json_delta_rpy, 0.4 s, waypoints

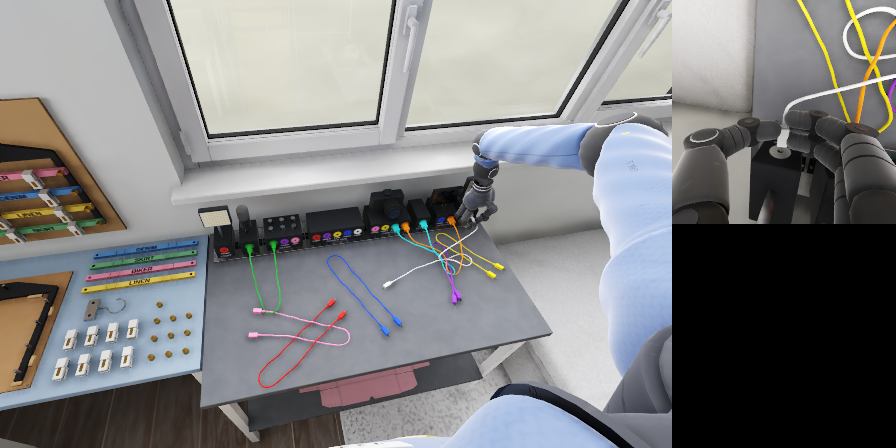R 771 -727 52, -8 -18 -98, 2 98 -18, 4, tips 0 -15 158, 15 10 159, -15 14 160. Base. Head -16 49. Camera 133 36 961, 63 -21 -75, -28 -96 3

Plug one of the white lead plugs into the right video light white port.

{"arm": {"position": {"x": 8.1, "y": -0.8, "z": -1.7}, "rotation": {"roll": -0.1, "pitch": -0.3, "yaw": 0.0}, "grip": 0.00, "thumb": {"thumb_x": 0.0, "thumb_y": 17.7, "thumb_z": -11.6}, "index": {"index_x": 0.0, "index_y": -14.0, "index_z": -7.6}, "middle": {"middle_x": 0.0, "middle_y": -15.8, "middle_z": -8.4}}, "base": {"forward": -0.1, "left": 0.0, "turn_left": 0.0}}
